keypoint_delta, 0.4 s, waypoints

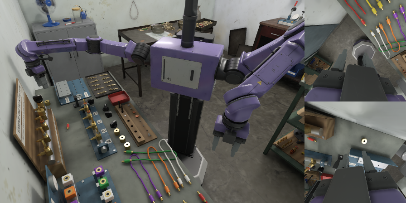R -623 547 877, 1 100 0, -83 1 55, 42. L 241 513 401, 0 100 1, -91 0 42, 50. Base. Camera 1548, -1 61 79, 100 1 0

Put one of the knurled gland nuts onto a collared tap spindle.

R463600525494501499497499503 L500500500 B500500500
